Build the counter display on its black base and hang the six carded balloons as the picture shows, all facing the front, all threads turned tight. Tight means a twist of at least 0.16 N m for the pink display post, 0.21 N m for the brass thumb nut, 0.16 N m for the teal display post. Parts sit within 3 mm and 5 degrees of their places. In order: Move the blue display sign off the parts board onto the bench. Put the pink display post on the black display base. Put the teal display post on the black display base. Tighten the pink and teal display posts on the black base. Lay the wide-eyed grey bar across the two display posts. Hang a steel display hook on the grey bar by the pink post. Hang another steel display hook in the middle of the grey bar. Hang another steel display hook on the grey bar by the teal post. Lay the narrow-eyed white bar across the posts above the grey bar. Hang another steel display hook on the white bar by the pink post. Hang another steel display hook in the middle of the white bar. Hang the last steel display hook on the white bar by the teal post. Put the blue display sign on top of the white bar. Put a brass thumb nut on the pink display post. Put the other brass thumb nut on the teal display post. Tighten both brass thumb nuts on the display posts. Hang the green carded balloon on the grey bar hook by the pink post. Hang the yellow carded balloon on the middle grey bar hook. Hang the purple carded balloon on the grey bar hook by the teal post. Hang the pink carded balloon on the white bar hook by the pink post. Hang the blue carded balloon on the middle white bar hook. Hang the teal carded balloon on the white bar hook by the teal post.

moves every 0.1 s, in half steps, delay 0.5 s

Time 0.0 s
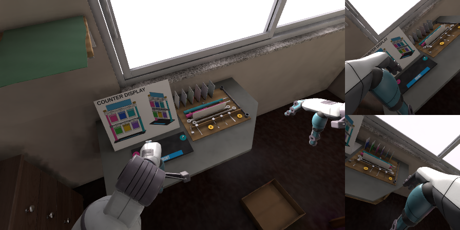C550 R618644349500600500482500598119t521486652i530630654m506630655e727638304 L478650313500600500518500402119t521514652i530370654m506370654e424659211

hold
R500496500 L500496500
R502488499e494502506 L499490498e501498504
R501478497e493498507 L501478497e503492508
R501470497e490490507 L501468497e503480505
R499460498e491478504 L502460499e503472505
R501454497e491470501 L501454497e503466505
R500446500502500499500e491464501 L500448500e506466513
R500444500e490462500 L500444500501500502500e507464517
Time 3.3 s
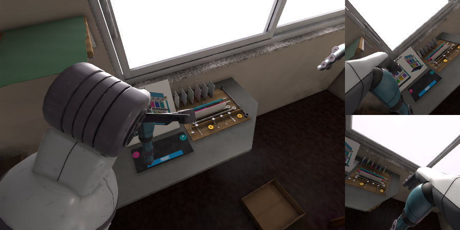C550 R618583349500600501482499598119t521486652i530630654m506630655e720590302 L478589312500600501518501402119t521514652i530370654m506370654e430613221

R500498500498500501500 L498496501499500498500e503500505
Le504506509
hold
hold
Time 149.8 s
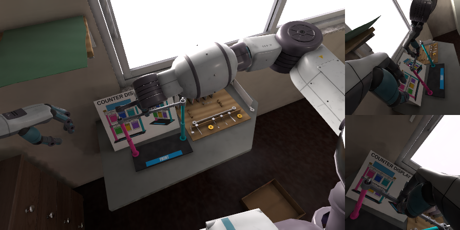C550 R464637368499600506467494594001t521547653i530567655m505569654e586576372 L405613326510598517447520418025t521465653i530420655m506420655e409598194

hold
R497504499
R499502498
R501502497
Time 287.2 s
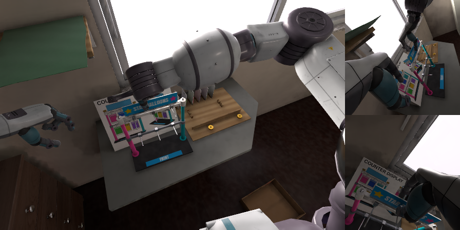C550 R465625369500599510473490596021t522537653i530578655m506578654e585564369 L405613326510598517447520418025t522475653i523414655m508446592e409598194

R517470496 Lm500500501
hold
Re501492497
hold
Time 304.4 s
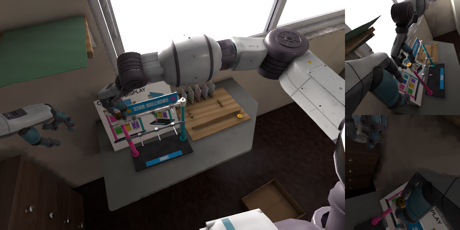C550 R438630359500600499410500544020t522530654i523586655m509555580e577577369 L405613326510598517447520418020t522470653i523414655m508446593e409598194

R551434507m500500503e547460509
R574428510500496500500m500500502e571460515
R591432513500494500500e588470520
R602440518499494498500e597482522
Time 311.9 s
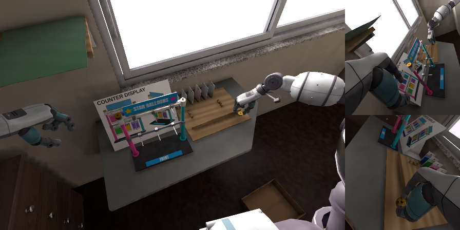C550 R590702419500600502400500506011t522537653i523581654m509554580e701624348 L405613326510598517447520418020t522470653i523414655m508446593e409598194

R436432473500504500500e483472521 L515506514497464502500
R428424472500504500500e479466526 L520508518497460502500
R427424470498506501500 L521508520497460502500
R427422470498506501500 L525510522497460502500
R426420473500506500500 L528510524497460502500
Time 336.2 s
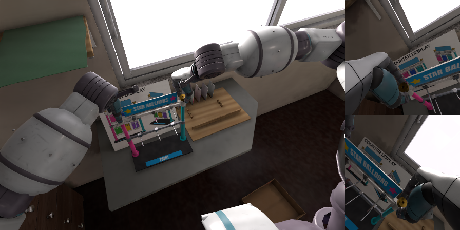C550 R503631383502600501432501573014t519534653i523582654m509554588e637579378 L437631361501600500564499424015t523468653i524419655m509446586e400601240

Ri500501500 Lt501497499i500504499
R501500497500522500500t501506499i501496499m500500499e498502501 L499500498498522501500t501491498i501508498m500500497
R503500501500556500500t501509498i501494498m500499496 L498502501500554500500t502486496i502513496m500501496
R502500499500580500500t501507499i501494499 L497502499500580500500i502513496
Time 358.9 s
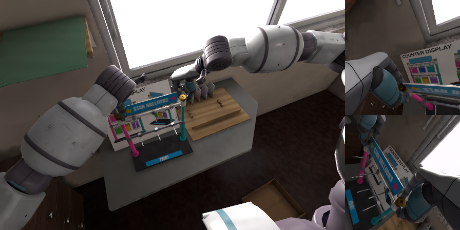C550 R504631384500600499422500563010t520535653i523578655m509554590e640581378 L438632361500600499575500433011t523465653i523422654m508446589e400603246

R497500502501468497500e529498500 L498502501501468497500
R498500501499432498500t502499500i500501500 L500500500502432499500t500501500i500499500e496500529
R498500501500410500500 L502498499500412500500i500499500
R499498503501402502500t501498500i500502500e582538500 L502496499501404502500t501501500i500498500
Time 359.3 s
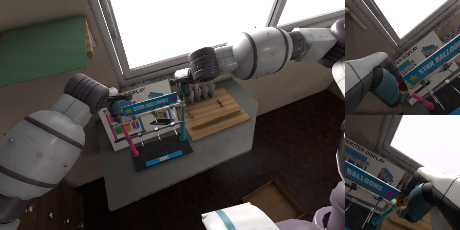C550 R504632383499600499482500598010t519536653i523579655m509554585e624575378 L437632361498600499513499401011t524466653i524422654m508446584e400599230

R499502503499406503500t500497500e573526497 L504500499498406501500
R499500503497412502500 L503498501499410503500
R498500501497430502500t502505500i500496500m500501505e531522499 L502500499498430504500t497497500i499502500m500500506
R498500501498462504500i500494500 L502502499497462502500t497496500i500504500
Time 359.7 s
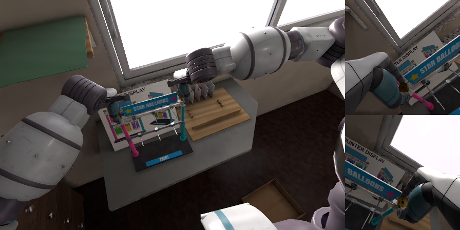C550 R503631383501600500456501590014t519534653i523581655m509554588e632577378 L437632361500600500540500408015t523468653i524420655m508446587e400600234

Rt502506500 L500500500t498496500
R499498498498500501500t501503499i500497499m500500501 Lt500499500i500502500
R501500497500516500500t501508498i501492497m500500497e494508502 L499500498499516503500t501493498i501506498m500500498
R502502499500548500500t502513497i502487496m500499496 L498500501498548501500t501488497i501511497m500501496
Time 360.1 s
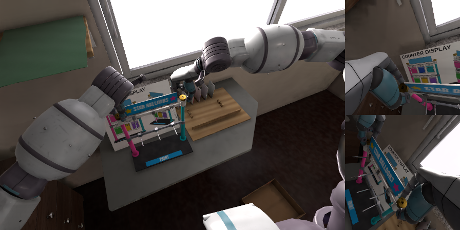C550 R503631383502600501411501545017t519531653i523582655m509554588e642582378 L437631360501600502587500450016t524468653i524418655m508446587e400602252

R502500499500576500500t502514497i502486496 L497500499500576500500t501486496i502513496
R499498496502592499500t502514496i502486496m500500496 L496500498502592499500t501486497m500500496
R499498496502596499500m500500496 L496500498503598498500m500500496
R498500497502596499500m500500496e417460498 L496502501503596498500m500500496
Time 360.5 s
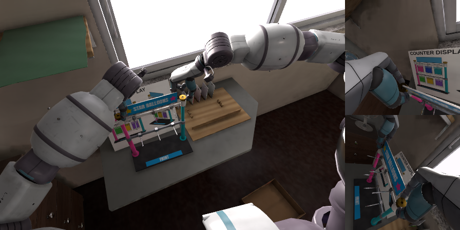C550 R503631383500600500407500537013t520534653i523580655m509555593e643583378 L437632361500600500591500458014t522467653i523419655m508446593e401603254

R499500498502590499500t504511498i502489497 L497500502503588498500t499489498i501509498
R499498498503560498500t502504499i501496499m500500501 L496500501502558496500t499496499i500503499m500500501
R497498499502520496500t501500500i500501500m500500502 L494500502502520496500t499500500i500499500m500500503
R497498499502472496500t501500500e516496499 L498500501502472499500t499501500
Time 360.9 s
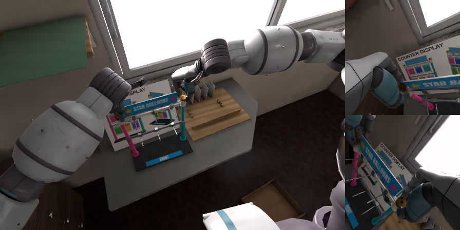C550 R504632383500600499432500574010t519536653i523578655m509554589e638580378 L437632361499600499564500423011t523465653i524422654m509447589e400601241

R497498499501434497500t501500500i500501500 L500500500502434499500i500499500m500500501
R498498501500412500500t501499500e578524501 L503500498500412500500t500501500i500499500
R499502503498404501500t500498500i499502500 L503500498500404500500
R499500503498406501500t500497500e571528498 L504498502499406503500e500514597
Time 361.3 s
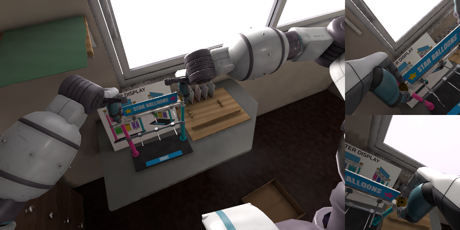C550 R504632383499600500485500599011t518535653i524579655m509554586e624574378 L437632361499600499510499401011t524466653i523422654m509446586e400599230

R499502503497412502500t500498500e555520496 L503500501499410503500
R498498504498428504500t503503501i500496500m499500506 L502498499499426503500t498496500m500499505
R498500501498460504500t503505501i501494500 L502500499497460502500t498494500i500503501
Rt503505500 L500498500t498499500i499498501
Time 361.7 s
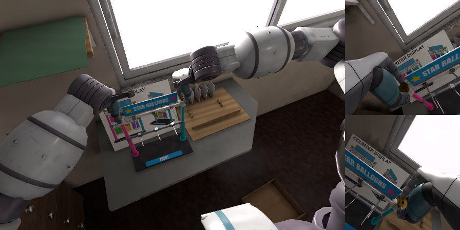C550 R503631383501600501442500582013t518534653i523581655m509554587e636578378 L437632360501600500553500415015t523468653i523419654m509447588e400601238

Rt501503499i500498499 Lt500495499i500504499m500499500
R501500497500512500500t501508498i501493498m500500498e498506501 L499500498498512501500t501490497i501509497m500500496
R502500499500542500500t502513497i502488497m501499496 L498502501500542500500t502485496i502513496
R502500499500570500500t502515496i502485496 L498500501500570500500m500500496
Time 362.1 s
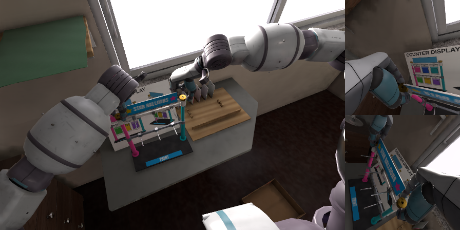C550 R503631383501600501408500538014t520533653i523581655m509554590e643582378 L437632360501600502590500457014t523467654i524419654m509446590e401603254

R501500497500588500500m500500496 L496500498502586499500t502485497i502512497m500500496
R499500496502596499500t502515496m500500496 L497500499502596499500m500500496
R499500498502598499500m500500496e418462500 L496500501503596498500m500500496
R500500500502594499500t503514497m500500496 L497502502503592498500t499486496m500500496
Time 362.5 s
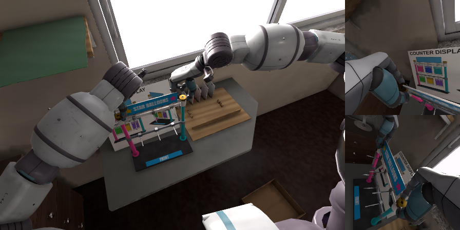C550 R503631383500600501409500542012t520534653i523579655m508554592e643582378 L438632361500600500588500453012t522465653i523420654m509445590e400603251

R500500500502566496500e427472496 L497500502502566496500
R499500498502532496500m500500496 L495500503502532496500m500500496
hold
R500500500m500500497
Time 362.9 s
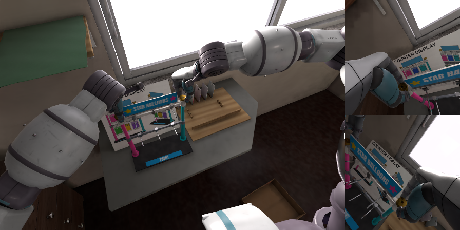C550 R504632383499600499450500587010t519536653i523579655m509554587e631576378 L437632361498600498545499411011t524464653i523421654m509445585e400600234

Rm500501498 Lm500499498
Rt503512497i502487496 Lt498487497i501510497m500499499
Rt501505499i501495499m500501500 Lt499495499i500504499
R497500499500496500500t500499500i500501500m500499501 L498500501500496500500t500501500i500499500m500501501
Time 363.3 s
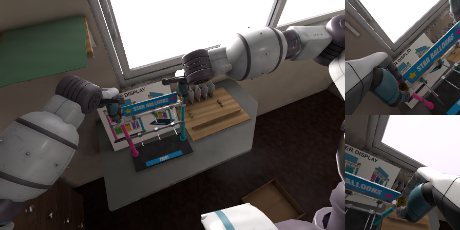C550 R504632383499600500486500599010t519536653i523579655m509554582e623573378 L437632361499600499508499400011t525465653i524422654m509445581e400599229

R497500499500470500500 L497502499500470500500
R496500501500436500500t500499500e562516502 L497502499500436500500i500499500
R499500503500414500500i500501500 L502500499500412500500t500501500i500499500e496510555
R502500503498404501500t501498500i500502500 L504498499501404502500t500502500i500498500
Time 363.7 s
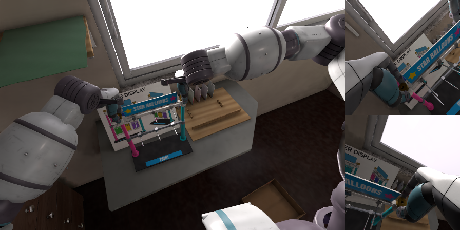C550 R504632383500600501486500599011t520535653i523579655m509555580e622573378 L437632361500600500508500400012t525465653i523422654m509444579e400599229

R502498503497406502500t500496500i499504500e574532498 L506496501499406503500
R499502503497410502500t500496500i499504500e554526497 L503500501498410504500m500500501
R497498502498424504500t501504500i500495500m500501512 L501498502498424504500t497496499i500501500m500500513
R497500502498456504500t502507500 L500500500497456502500t497493499i500504500
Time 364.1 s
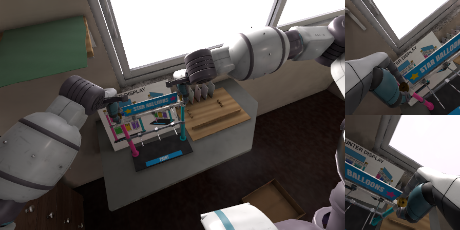C550 R503632383501600501458500591013t519534653i523580655m509554581e631575378 L436632361501600500537499407015t524467654i523420655m509445580e400600234

Ri501493500
Rt501501500i501493500 L501500497498498501500t499500500i500504500
R499500498500510500500t501503499i501496499 L499500498501510502500t500496499i500503499
R500502500500540500500t501509498i502491497m500500498e488494501 L497502499500540500500t501491498i501508498m500500497
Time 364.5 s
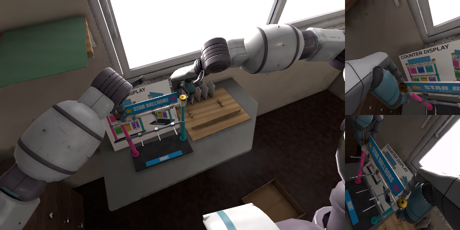C550 R503631383502600501412501548019t519530653i522585655m509554581e642581378 L437632361501600501585500448017t524469654i523418655m509445580e400603252

R502502499500568500500t501515496i502487495m500499496 L497502499498568501500t501485496i502513496m500501496
R502500496500586500500t502517496i502485495 L496500498500586500500
R499500496502594499500m500500496e437456499 L497500499502594499500t500485497m500500496
R499500498502596499500t503514497m500500496 L496500501502596496500m500500496
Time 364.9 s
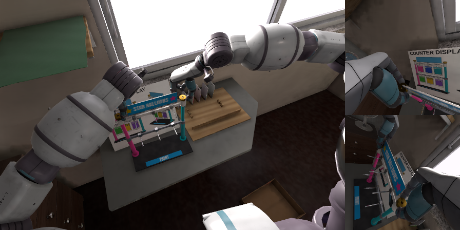C550 R503631383500600500407500537013t521533654i523578656m509555593e643582378 L438632361500600501591500458014t522467653i523420655m509445592e401603254

R499500498502594499500i502486496e408462497 L496500501502594496500t499486497
R499500498502570496500t502506498i501493498m500499500 L496500501503570498500t499494499i501505499m500501500
R499500498502534496500t501500500i500501500m500500502 Lt500501500i500501500m500500502
R500500500501486497500t500499500m500500503 L498502501503486498500i500499500m500500503
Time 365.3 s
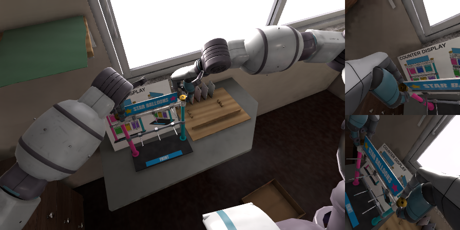C550 R503632383500600499435500576010t520535653i524578655m509554589e635577378 L437632361499600499561500421011t523465653i523422654m509446589e400601238

R498498501502444499500e549510501 L500500500501444497500t500501500
R499500503502416499500t500499500i500500499 L502500499500418500500i500499500m500500501
R501500502500404500500t500499500i500501500e580536501 L504498499500406500500t500501500i500499500
R501500502498404501500t500496500i500503500e578530501 L503498501501404502500t500501499e500512589
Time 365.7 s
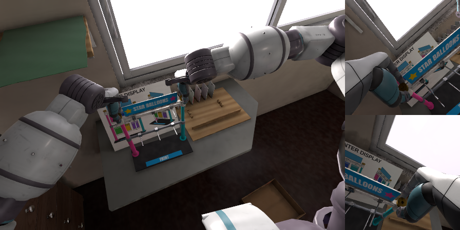C550 R503632383499600500485500599011t519535653i524578655m509554586e623573378 L437632361498600499510499401011t524465654i524422654m509446586e400599229

R499500503497410502500i499503500e563520496 L503498501499408503500
R498498504497420502500t502503500i500498500m499500504 L502498499498418504500t498497500i500501500m499500505
R499498503498448504500t501507500i500494500 L502500499497450502500t498496500i500504500
Rt501507500 L501502502497480502500
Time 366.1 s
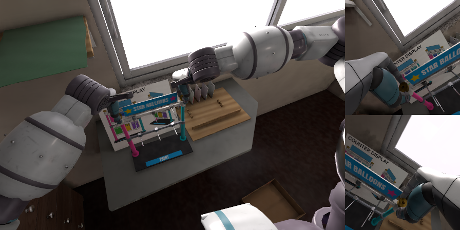C550 R503632383501600501447500585014t520533653i523581655m509554589e634577378 L437632360500600500549500413015t523468654i523419655m509446588e400601237

Rt501500500i501494500 L500500500i500502499m500499501
R499500498500506500500t501504499i501495499 L499500498498506501500t502492498i501507498m500500497
R500500500500534500500t501510497i502490497m500500497e491498501 L500502500498534501500t502487497i501512497m500501496
R500500500500564500500t501516496i502486495m501499496 L498502501500564500500t502486497i502512497m500500496
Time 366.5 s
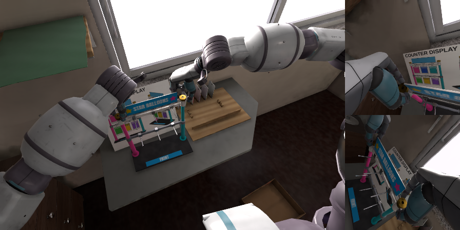C550 R503631383501600501408501540016t521532653i523582655m509554591e643581378 L437632360501600502590500456014t522467653i524419655m509446591e401603253

R501500497500584500500 L497500499500584500500t502485497i502513497m500500496
R499498496502592499500m500500496e437456499 L496500498502594499500m500500496
R499500498502596499500t503514497m500500496 L496502501502596499500t500486496m500500496
R500500500503594498500i502486496m500500496e413454496 L497502502502594496500m500500496
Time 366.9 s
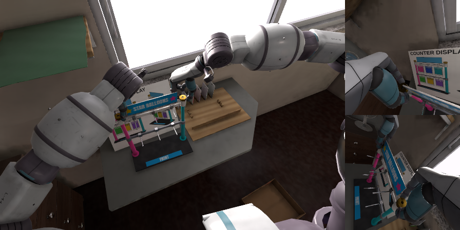C550 R503631383500600500408500540013t521533654i524578656m508554593e643582378 L437632361500600500590500456013t522466653i523421654m508446591e401603252

R500498500503576498500t504514497m500500496 L497502502502576496500
R500498500502542496500 L496500501505542497500m500500496
Rm500500496
Lt497486496i502512496m500499497
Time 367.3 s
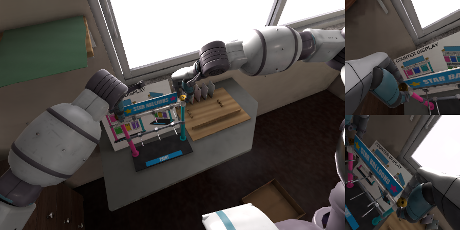C550 R503632383499600499446500584010t519535653i524578655m509553588e632576378 L437632361498600499549500413011t524465653i524422655m508446586e400600235

Rt504514497m500501497
Rt502508498i501492498m500501500 Lt499492498i501507498
Rt500501500i500499500m500500502 Lt501499500i500501500m500501501
R500500500500484500500t500499500i500501500 L498500501499482498500t501500500i500499500
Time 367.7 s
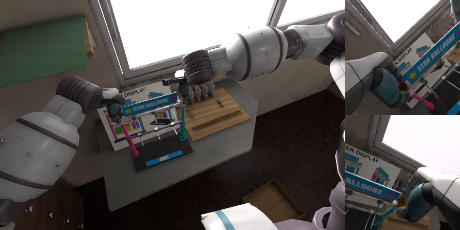C550 R504632383500600500486500599010t519535653i524578655m509554583e622572378 L437632361499600500509500400011t525465653i524422655m508446582e400599229

R500500500500450500500 L500502500499448498500t500501500
R501500502500422500500t500499500i500500499e579522502 L502502499498422501500i500499500
R502500503498406501500i500500499 L504500499499408503500t500501500
R499500503498404501500t500496500i500503500e578536501 L504496499499404503500t500502500i499498500e499512592
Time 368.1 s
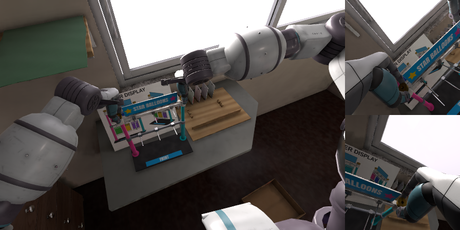C550 R504632383500600500486500599011t520535653i524578655m509554580e622572378 L437632361499600500509501400012t524465653i524422654m508445580e400599228

R498502501497410502500i500503500e564528498 L502498499499408503500
R497500502498418504500t502502500i500501500m500500506 L500498500499416503500t497499500i499500500m500500507
R498496501498442504500t501507500i500495500m500501511e526520499 L500500500497442502500t497495500i500505500m500500512
Rt501507500i500495500 L502502499497474502500
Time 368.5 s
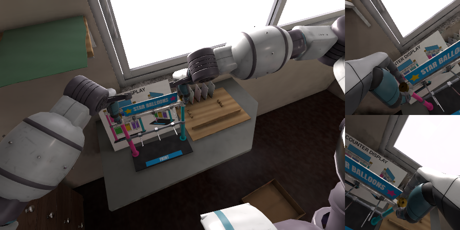C550 R503632383501600501450500587014t520533653i523581655m509554582e634575378 L437632361501600500546500411015t524468653i524419655m508446581e400601236

R499500498498494501500t500501500i500495500 Lt499500500i500503500m500499506
Rt500503499i500498499m500500501 L499498498498502501500t501496499i501505499m500499501
R500502500500524500500t501509498i501493498m500500498e494508502 L500500500498524501500t501490498i502510497m500500497
R503500501500556500500t501515496i502488496m500499496 L500500500498556501500t501485496i502515495m500501496
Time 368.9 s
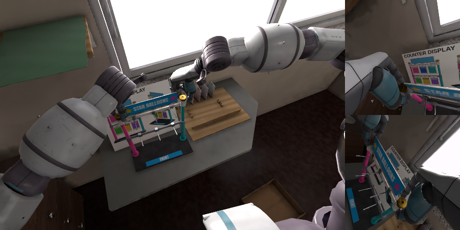C550 R503631383501600501409500542017t521531653i523583655m509553586e643580378 L437632360501600502589500454016t523468653i523418655m509447584e401603253

R501500497500578500500t501516496i502487496 L499500498500578500500m500500496
R499500496500590500500m500500496e444458499 L496502498502592499500t501485496m500500496
R499498498502596499500t503514497m500500496 L497502499502596496500i502513496m500500496
R500498500503596498500m500500496 L497500499502596496500m500500496
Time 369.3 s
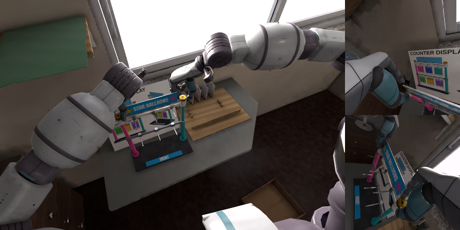C550 R503632383501600501407500538014t521533654i523580655m509554593e643581378 L437632361500600501590500457014t522467653i523420655m509446592e401603253

R500500500503586498500m500500496e413468496 L497500502503584498500m500500496
R500498500503554498500 L497500502503552498500
Rm500500496 Lt499486497m500500496
hold
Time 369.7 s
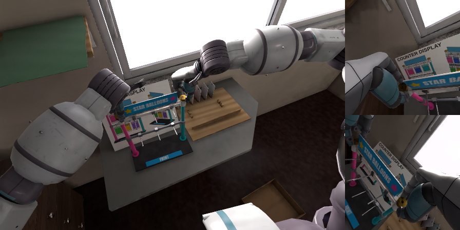C550 R504632383500600499441501581010t519536653i524579654m509554588e634575378 L437632361499600499554500416011t523465653i523422654m509446587e400600236

Rm500500496
Rt503510498i501491498m500500498 Lt498490498i501509498m500499499
Rt500503499i500497499m500500501 Lt499497499i500503499m500500501
R498500501500490500500t499500500i500501500 L498500501500492500500t500501500i500499500
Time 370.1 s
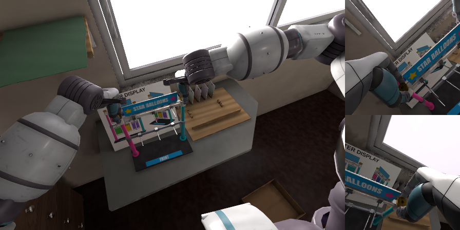C550 R504632383499600500485500599010t519536653i524578654m509554584e623572378 L437632361499600500510500401011t524465653i523422654m509446583e400600230

R498500501500460500500t500499500m500500502 L498502501500460500500
R499500503500430500500i500501500e572518502 L500502500500430500500t500501500i500499500
R501500502498412501500t501499500 L504500499500412500500e498510562
R501500502498406501500t500498500i500502500 L504498499498406501500t501501500i500499500
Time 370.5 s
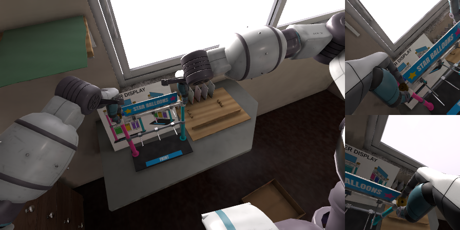C550 R504632383500600500486500599011t520535653i523579654m509554580e622571377 L437632361500600500509500400012t524465653i523422655m509445580e400599229

R499500503498408501500e567530499 L503498501499410503500i500498500e502512595
R498504504497416502500e549524498 L503500501499416503500i500499500
R497500502498432504500t502505500i500498500m499500511 L502498499498430504500t497496500i500502500m500500512
R499500498498462504500t502507500i500496500 L502500499497460502500t497494499i500504500
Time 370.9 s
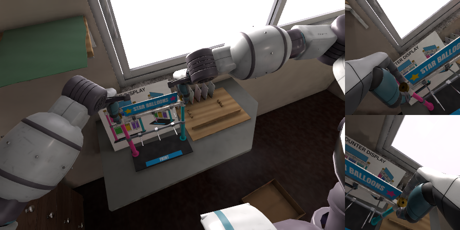C550 R503632383501600501455500589015t520533654i523581655m509554582e633574378 L437632361501600500541500409015t524468654i523420655m509446581e400601235

Rt501503500
R499500498t500501499i500496500 Lt500496499i500503499m500499502
R499500498500512500500t501506498e501508502 L499500498498514501500t501491498i501508498m500500497
R500502500500542500500t501512497i501491497m500500497 L498500501498544501500t501486497i502513496m500501496
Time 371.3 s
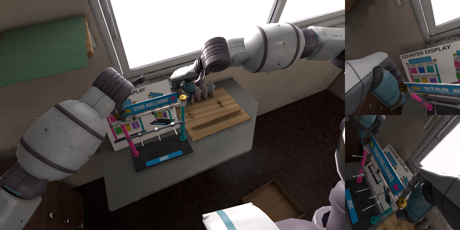C550 R503632383502600501411501546017t520532653i523583655m509554582e643579378 L437632361501600502586500449016t524468654i523418655m509446581e400603252

R502502499500570500500t502517496i502487496m501499496 L497500499500570500500i502513496m500500496
R499498498500586500500 L496500498502586499500t501485496i502513496m500500496
R498498497502592499500m500500496 L496500498502592499500i502512497m500500496
R499498498502594499500m500500496e421456498 L496500501502594499500m500500496
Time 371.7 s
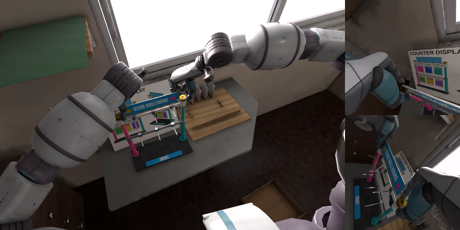C550 R503631383500600500407500537014t521533654i523580655m508554593e643581378 L438632361500600501591500458013t522466653i523419655m509446593e401604254

R499498498503592498500m500500496 L494502502502592496500m500500496
R499498498503568498500t504515497m500500496 L494500502504568495500m500500496
R497498499503534498500 L494500502505534497500
Rt505514497m500500496 L497500502t497486496m500500497
